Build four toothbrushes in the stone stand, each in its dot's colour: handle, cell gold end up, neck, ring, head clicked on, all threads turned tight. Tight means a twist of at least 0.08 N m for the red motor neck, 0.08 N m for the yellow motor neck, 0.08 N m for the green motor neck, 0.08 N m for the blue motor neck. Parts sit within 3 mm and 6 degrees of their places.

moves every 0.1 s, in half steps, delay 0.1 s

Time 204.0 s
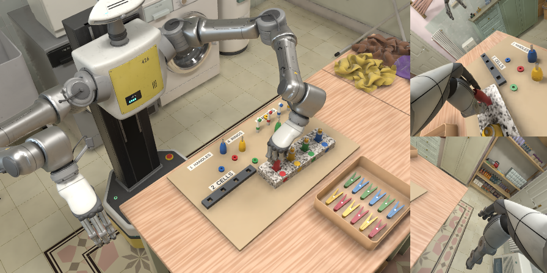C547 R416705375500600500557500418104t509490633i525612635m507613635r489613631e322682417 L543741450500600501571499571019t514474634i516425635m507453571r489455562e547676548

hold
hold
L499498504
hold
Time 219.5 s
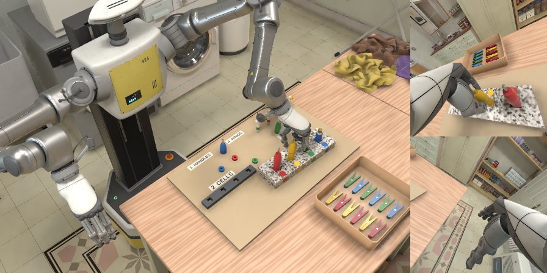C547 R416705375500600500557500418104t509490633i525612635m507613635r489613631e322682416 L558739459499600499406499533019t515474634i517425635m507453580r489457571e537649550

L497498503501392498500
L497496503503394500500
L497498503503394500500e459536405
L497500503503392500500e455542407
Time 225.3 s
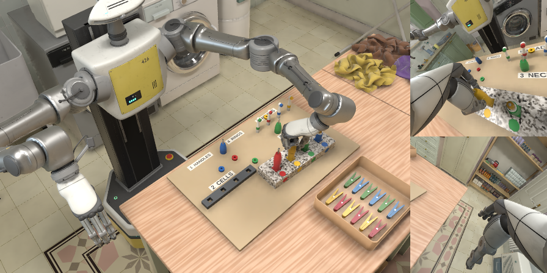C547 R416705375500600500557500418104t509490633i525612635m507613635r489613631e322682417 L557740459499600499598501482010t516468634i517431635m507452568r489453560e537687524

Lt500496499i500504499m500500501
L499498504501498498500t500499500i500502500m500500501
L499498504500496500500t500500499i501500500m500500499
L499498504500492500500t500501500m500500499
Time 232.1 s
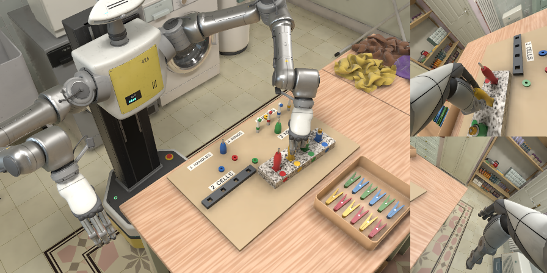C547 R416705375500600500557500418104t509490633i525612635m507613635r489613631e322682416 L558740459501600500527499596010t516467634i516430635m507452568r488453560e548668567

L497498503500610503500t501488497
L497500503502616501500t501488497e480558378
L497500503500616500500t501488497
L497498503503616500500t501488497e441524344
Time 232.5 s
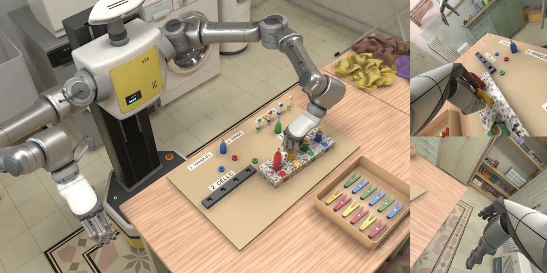C547 R416705375500600500557500418104t509490633i525612635m507613635r489613631e322682416 L558740459500600499587500548010t516467634i517430635m507452568r488453560e549684552

L499500504504616498500t501488497
L496498505504584498500t501488497
L495498506504540498500t501488496
Lt501487496
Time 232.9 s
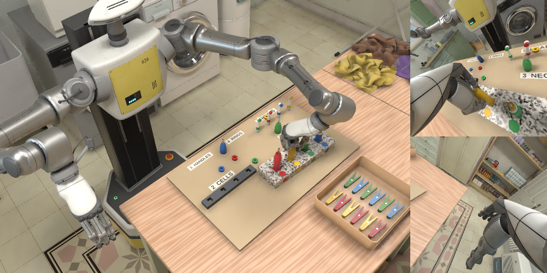C547 R416705374500600500557500418104t509490633i525612635m507613635r489613631e322682417 L557740459499600498599501484010t516468634i517430635m507452568r488453560e538688526

Lt500491498i501509498
Lt500495499i501505499
Lt500496499m500500501r501501501
Lt500497499i501503499r500501501
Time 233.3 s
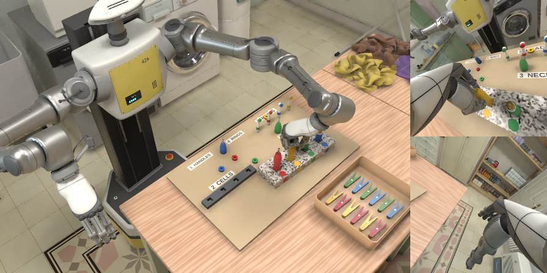C547 R416705375500600500557500418104t509490633i525612635m507613635r489613631e322682417 L557740459500600500598500482011t516468634i516430635m507452568r488453560e537688524

L499498504500498500500t500499500i500501500m499500500r499500500e491494485
L499498504500494500500t500499500i499500500m500500499r499499499e494494492
L499498504500492500500t500500499i500499500r500499499
L499498504500480500500t500501500
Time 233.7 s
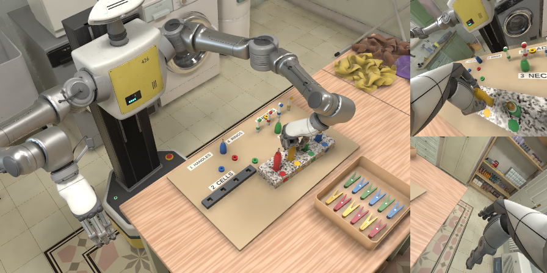C547 R416705374500600500557500418104t509490633i525612635m507613635r489613631e322682417 L557740459500600500599500484012t515469634i516429635m507452568r488453560e537687524

L499498504500444500500t500501500i500499500
L499498504498410499500t500503500i500497500e557490608
L501498506497394500500
L501496506497392500500t500503500m500501503r500501502e540470622
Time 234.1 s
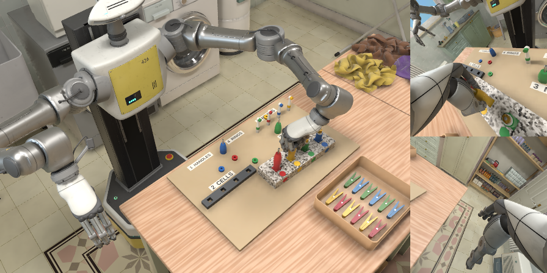C547 R416705374500600500557500418104t509490633i525612635m507613635r489613631e322682416 L558740459501600501596499529016t515471634i516426635m507452567r488453560e544686537

L499496504496392502500r500501503
L497496503496394502500e513448598
L497498503496398502500
L500498503497404500500
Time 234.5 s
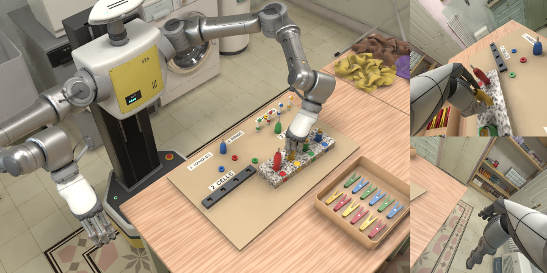C547 R416705375500600500557500418104t509490633i525612635m507613635r489613631e322682417 L558740459500600501549499587018t515473634i516425635m507453570r488454563e550677560

L500498503497414500500e477418522
L499498502498422499500
L497498503498426499500e480450499
L495498503498424499500m500500502r500501502e504508508
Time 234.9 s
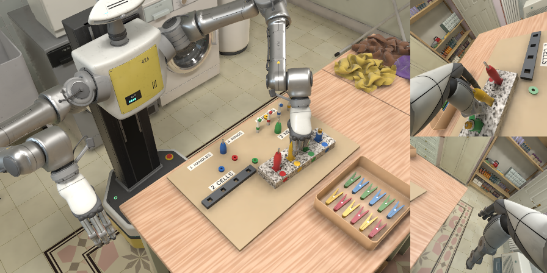C547 R416705375500600500557500418104t509490633i525612635m507613635r489613631e322682416 L558740459499600501491499600018t515473634i516425635m507453570r488454563e546661567

L497498503498418499500e514536501
L503498503497412497500m500500502
L502498501498402499500
L497498500498396499500m500500502r501501501e485492426
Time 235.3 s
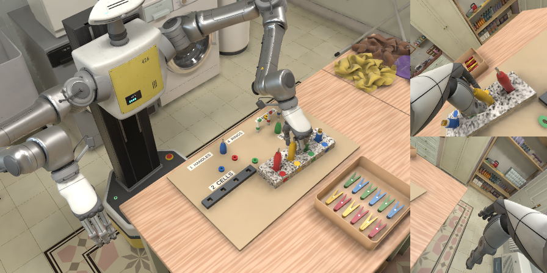C547 R416705375500600500557500418104t509490633i525612635m507613635r489613631e322683416 L558740460499600500436499577018t515473634i516425635m507453572r488455565e547663567

L497498500501392498500m500500504r501501503
L499498502501392498500t500501500m499500505r501501505e467486398
L499500504501392498500m499500502
L499498504503392500500m500500502
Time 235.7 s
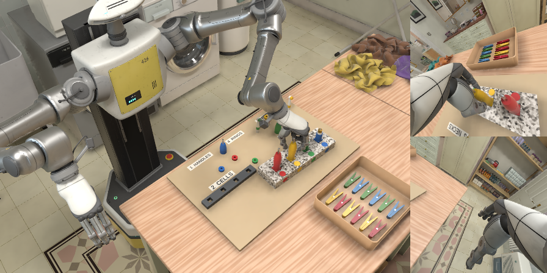C547 R416705374500600500557500418104t509490633i525612635m507613635r489613631e322682416 L558740459499600498401499511018t515474634i517425635m507453577r490456569e543661551

L499498504504392501500e452502394
L497498503503392500500m500500502
L496496502503392500500m500500502r500501501e450518403
L496500505504392501500e439516401
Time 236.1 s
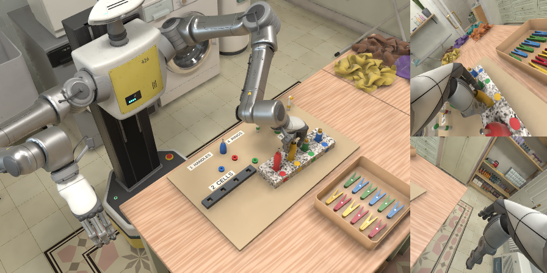C547 R416705374500600500557500418104t509490633i525612635m507613635r489613631e322682416 L558740459500600498421499439019t515474634i517425635m507453578r490456570e535661532

L496500505504392501500e421508397
L496496502502398501500e425520405
L496494499500408500500
L497498503502416501500e452560430
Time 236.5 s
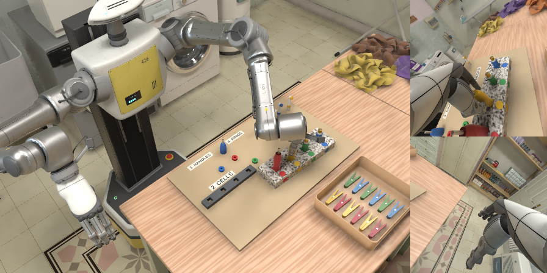C547 R416705374500600500557500418104t509490633i525612635m507613635r489613631e322682416 L558740460500600500484500401019t515474634i517425635m507453579r490457571e522663514

L499500504502444501500e456546446
L496494499498478499500
hold
L498498506499500502500
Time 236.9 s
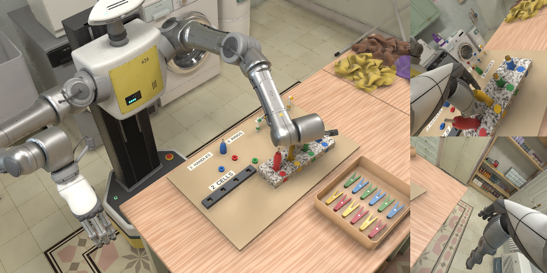C547 R416705374500600500557500418104t509490633i525612635m507613635r489613631e322682416 L558740459500600500517500401019t515474634i517425635m507453579r490457571e515670505

hold
hold
L499498502500502500500t501496500i500504500
L497498503500504500500
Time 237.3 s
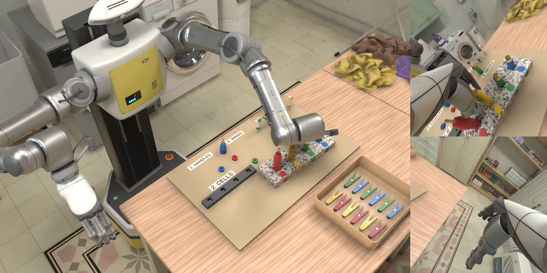C547 R416705374500600500557500418104t509490633i525612635m507613635r489613631e322682416 L558740459500600500517500401019t515474634i517425635m507453579r490457571e515670505

L499498504500504500500i500504500
L501498506500506500500t501497500i500504500
L501498506500508500500i500504500
L499498504500514500500t500500501i500505500
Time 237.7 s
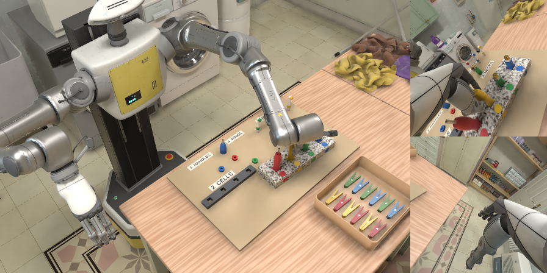C547 R416705375500600500557500418104t509490633i525612635m507613635r489613631e322682416 L558740459500600500513500401012t515470634i517430636m507453579r490457571e515669505

L500498503500546500500t500497500i500504499e491468508
L500500503498586499500t501491498i501508498m500500498r500499498
L499498504498610499500t501485496i502512496m500500496r500500497
L499498507500614500500t501486496i502512496r500500497e519428562
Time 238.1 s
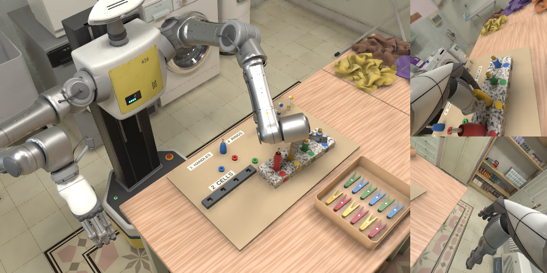C547 R416705374500600500557500418104t509490633i525612635m507613635r489613631e322682416 L558740459500600500471500404011t515469634i517431635m507453578r490456570e515661508

L501498506500614500500t501485496i502515496m500500497r500500497e538446577
L502498501497616500500t501485496i502514496m500500497r500500497e555462591
L499498502497616500500t501485496m500500497r500500497
L497498503497616500500t501485496m500500497r500500497e568496607
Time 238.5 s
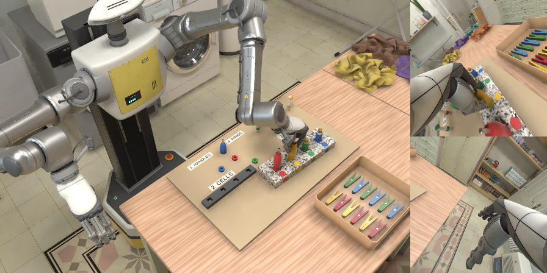C547 R416705374500600500557500418104t509490633i525612635m507613635r489613631e322682416 L558740459500600501410500457010t515469634i517432635m507453574r490457566e521648524

L499498502497616500500t501485496m500500497r500499497
L500498503497616500500t501485496m500500497r500499497
L500498503499614502500t501485496m500500497
L499498504497614503500t501485496m500499497r499499498
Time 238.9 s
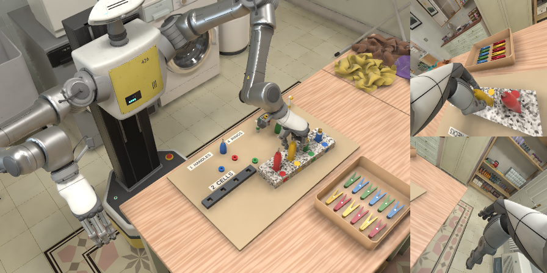C547 R416705375500600500557500418104t509490633i525612635m507613635r489613631e322683416 L558740459500600501407500537010t515469634i517432635m507453571r490456562e534647546

L500498503497608503500t501485496e541538582
L502498504496600502500t501485496m500499498r500498499
L503500505497590500500t501485496
L505498504497578500500t501485496r500499500e503504505
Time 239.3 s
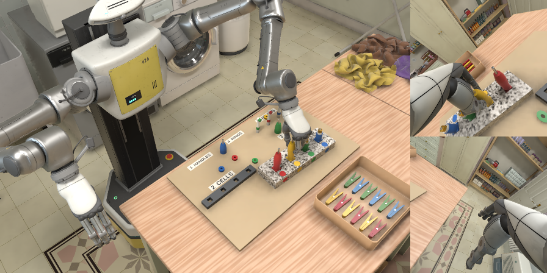C547 R416705375500600500557500418104t509490633i525612635m507613635r489613631e322683416 L557740459500600501458499591011t515469634i517432635m507452568r489454560e542653563

L503498500499566502500t501485496e521538506
L500498500499564502500t501485496e538580513
L502500504500572500500t501485496e545614514
L502500507500584500500t501485496e539622493
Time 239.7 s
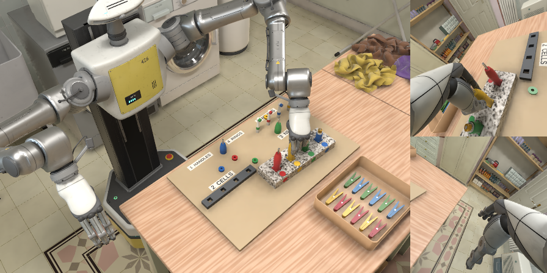C547 R416705374500600500557500418104t509490633i525612635m507613635r489613631e322682416 L557740459500600500506500600011t515469634i517432635m507452567r489453560e545659566

L501498506502594501500t501485496
L497498503500604503500t501485496
L499498502499612502500t501485496e489564393
L500500503500616500500t501485496
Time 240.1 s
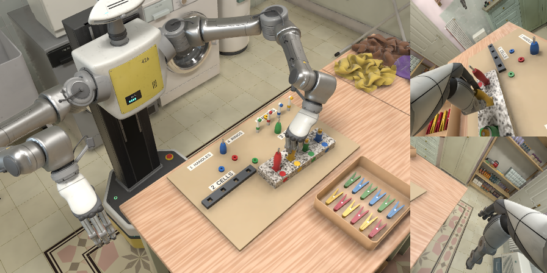C547 R416705375500600500557500418104t509490633i525612635m507613635r489613631e322682416 L558740459500600499568501573011t515469634i517432635m507452567r489453560e551680560

L497500503503616500500t501485496e452530347
L497500503504616498500t501485496
L497498503503604497500t501485496e424510353
L496498505504562498500t501485496
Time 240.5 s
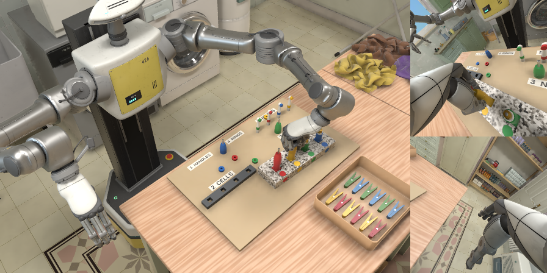C547 R416705374500600500557500418104t509490633i525612635m507613635r489613631e322682416 L558740459499600498600501500011t515469634i517432635m507452567r489453560e543687534

L498496506504522498500t501486496
Lt501485496
Lt501485496
Lt501485496
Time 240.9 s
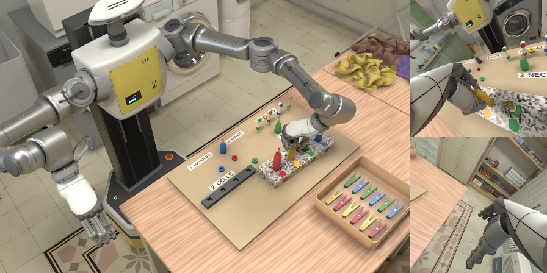C547 R416705375500600500557500418104t509490633i525612635m507613635r489613631e322682416 L558740459499600499598501482011t515469634i517432635m507452567r489453560e537688524

Lt500490497i501509497
L499498504501498498500t500498500i500502500
L499498504500496500500t500501500i500499500
L499498504498492499500
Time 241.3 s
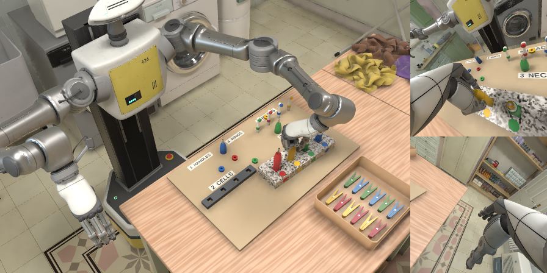C547 R416705374500600500557500418104t509490633i525612635m507613635r489613631e322682417 L557740459500600500599500483012t515470634i516431636m507452567r489453560e537687523

L498498506498480499500t500501500
L499498507500444500500i500499500e536492563
L501498506500410500500t499503500i500496500
L501498506499394502500t499505500i500493500m500501505r500502504
